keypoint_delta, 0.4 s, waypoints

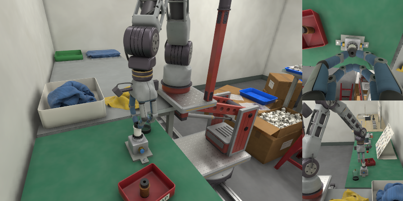R -23 318 479, 0 100 1, -50 -1 87, 15, tips 18 -16 145, 18 15 146, -18 5 141, -18 -5 142. Camera 433, 1 45 89, 100 -1 0

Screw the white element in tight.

R501500501493500512507500487t501529484i500458472m500471480r500529480
